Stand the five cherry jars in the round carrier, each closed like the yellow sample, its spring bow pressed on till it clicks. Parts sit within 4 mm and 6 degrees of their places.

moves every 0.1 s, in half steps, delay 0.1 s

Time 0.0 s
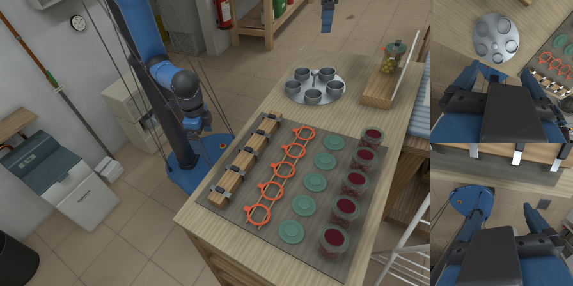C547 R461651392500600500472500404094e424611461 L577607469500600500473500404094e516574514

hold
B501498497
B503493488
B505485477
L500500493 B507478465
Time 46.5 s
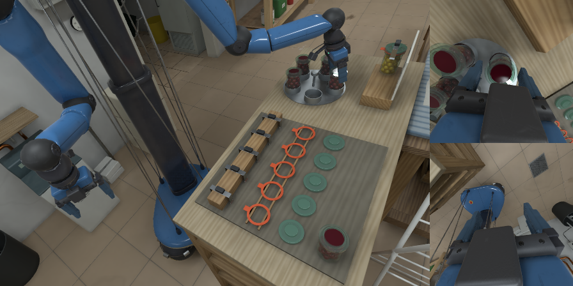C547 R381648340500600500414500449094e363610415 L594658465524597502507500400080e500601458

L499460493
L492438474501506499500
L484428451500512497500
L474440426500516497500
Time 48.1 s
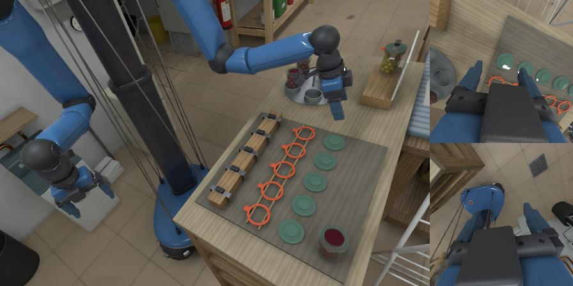C547 R381648340500600500414500449094e363610415 L571642395530594487459501409080e485606440

L466502392497522497500
L465502393496522496500
L463502394497522497500
L465502393497522497500
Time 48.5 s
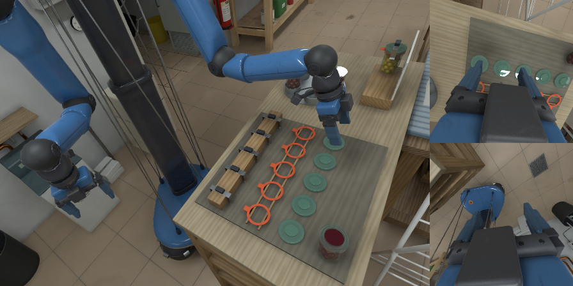C547 R381648340500600500414500449094e363610415 L563643371530593481444501417080e485604433

L465502393497522497500
L465502393496524498500
L463502392494524497500
L463502392494522497500
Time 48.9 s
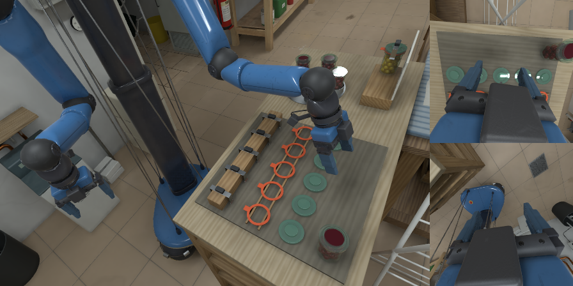C547 R381648340500600500414500449094e363610415 L555643348528592474431501428080e487600423

L465502393496522498500
L465502393497522497500
L465502396497522497500
L466502406496520498500
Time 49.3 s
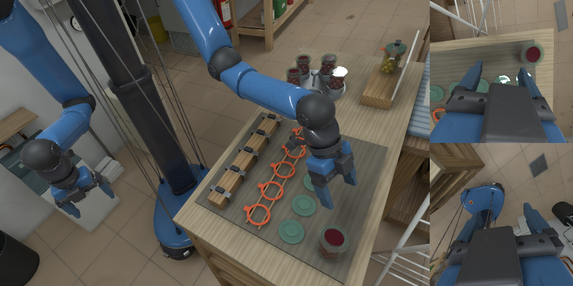C547 R381648340500600500414500449094e363610415 L547644324525591467420501440080e488593410

L472502419496516498500
L480506441496512498500
L488508464497508500500
L496510484
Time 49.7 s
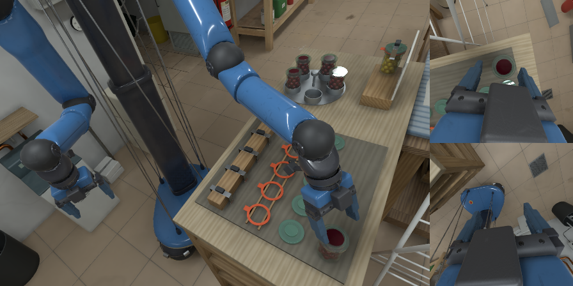C547 R381648340500600500414500449094e363610415 L540645305522590462413501451080e490584398

L500508497
L501504501
hold
hold
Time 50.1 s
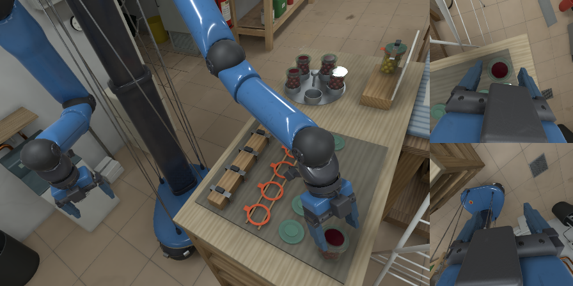C547 R381648340500600500414500449094e363610415 L540647303521590462412500452080e490582396

L500500500500502500500
hold
hold
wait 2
L501514501
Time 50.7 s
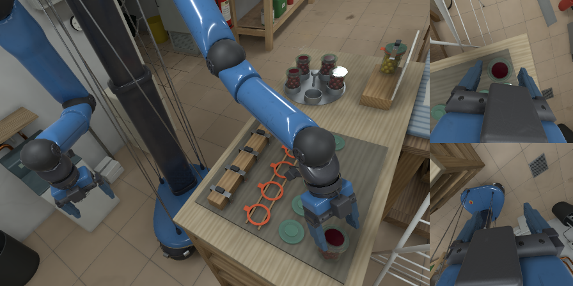C547 R381648340500600500414500449094e363610415 L540647303521590461412500453080e490582396

L501528501
L500534500
L500532500
L500524500
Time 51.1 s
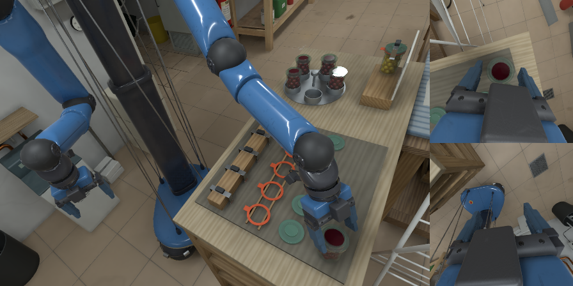C547 R381648340500600500414500449094e363610415 L540651304521590461412500453080e491580395

L499518501500500500460
L500512500500498500460
L500506500500500500460
L500502500500500500460
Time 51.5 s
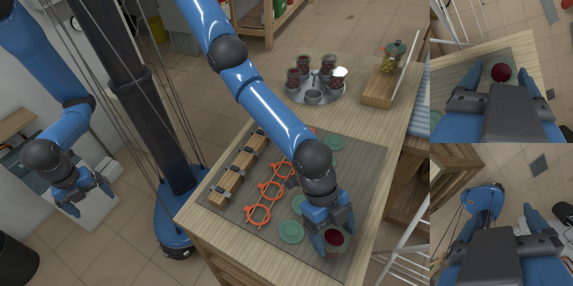C547 R381648340500600500414500449094e363610415 L540657303521590462412500453073e492578393

L500502503500500500490
L500502503500500500490
L500502503500500500490
hold
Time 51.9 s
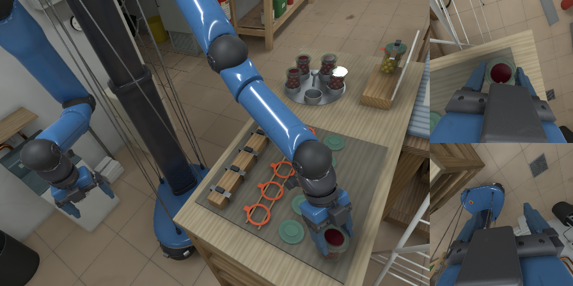C547 R381648340500600500414500449094e363610415 L540657303521590461412500453065e492578393

hold
hold
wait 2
L501486504
L503468511500498500500
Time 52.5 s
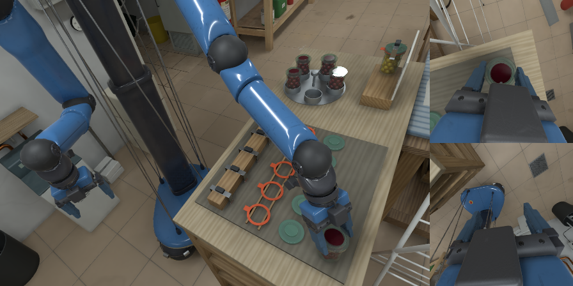C547 R381648340500600500414500449094e363610415 L540657303521590461412500453065e492578393

L508452528499492499500
L510448554500488500500
L515456577500486500500
L520472594499482499500
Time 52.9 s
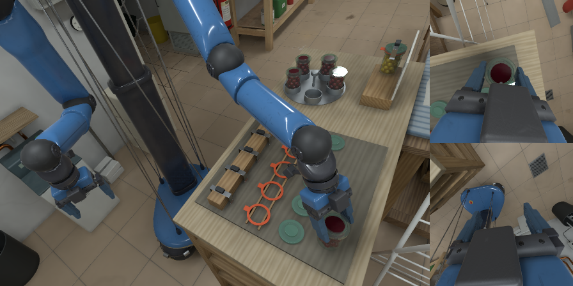C547 R381648340500600500414500449094e363610415 L541649310523590463414500448065e489588402

L523488605499478499500
L523494608500476500500
L523498608500476500500
L523498608500478500500
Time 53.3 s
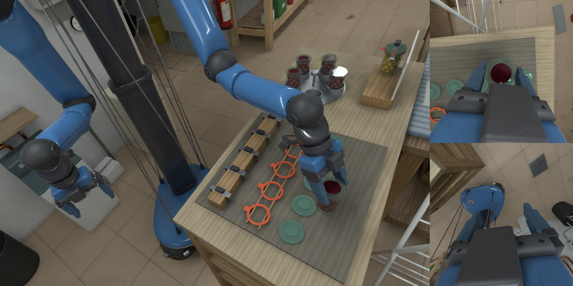C547 R381648340500600500414500449094e363610415 L546646332528590466423500436065e484599418

L521498609500478500500
L521498609500476500500
L523498611500476500500
L524498610500478500500
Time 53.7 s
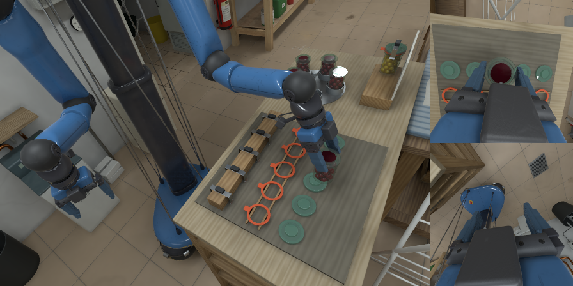C547 R381648340500600500414500449094e363610415 L551646356533590472435500424065e479606432

L523498608500478497500
L521498609501476499500
L521498609500476500500
L523498608500478500500
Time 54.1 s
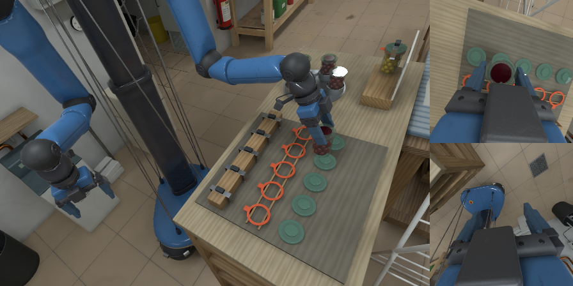C547 R381648340500600500414500449094e363610415 L555646377537590477447500415065e473609443

L521498609501478499500
L521498609501476499500
L521498609500476500500
L521496609500478500500
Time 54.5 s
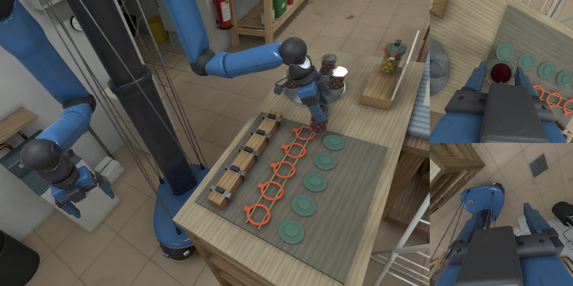C547 R381648340500600500414500449094e363610415 L560646401541590484463500407065e467610450

L521498609501478499500
L521498609501476499500
L518498609500476500500
L520496608500478500500
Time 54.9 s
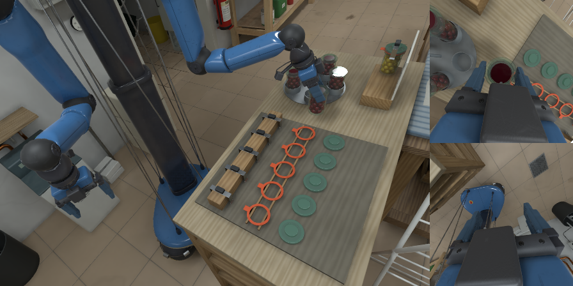C547 R381648340500600500414500449094e363610415 L565646428543590492481500402065e464611453

L519498601501480499500
L517498588501482499500
L514500567501486499500
L510504546501490499500
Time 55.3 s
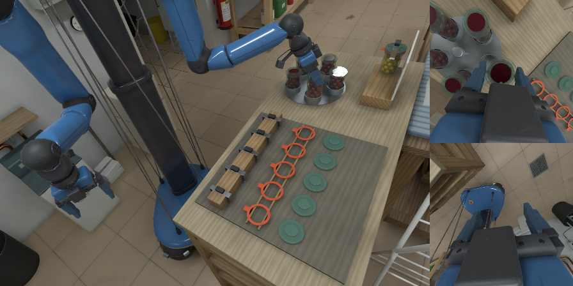C547 R381648340500600500414500449094e363610415 L569646450544590498497500400065e465611455

L505508526500494500500
L501506510
hold
L499500499
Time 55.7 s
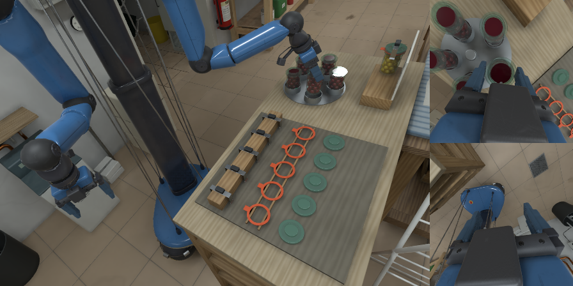C547 R381648340500600500414500449094e363610415 L571648457544590500501500400065e466611455

hold
hold
L499500501
L500512500
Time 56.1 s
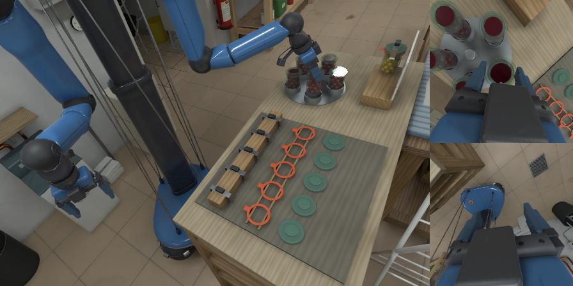C547 R381648340500600500414500449094e363610415 L570648456544590501501500400065e466611455

L499526499
L499534499
L499534499
L500524500
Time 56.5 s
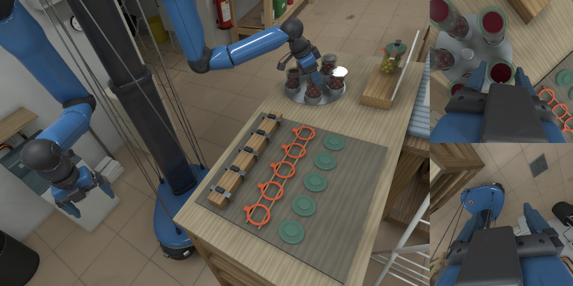C547 R381648340500600500414500449094e363610415 L571654456544590501501500400065e465611455

L499512501
hold
hold
hold
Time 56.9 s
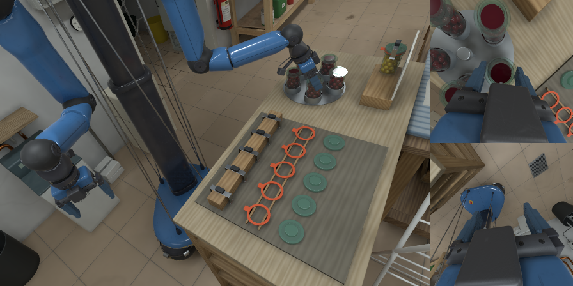C547 R381648340500600500414500449094e363610415 L571658456544590501501500400065e465611455

L500500500500500500515
hold
hold
hold
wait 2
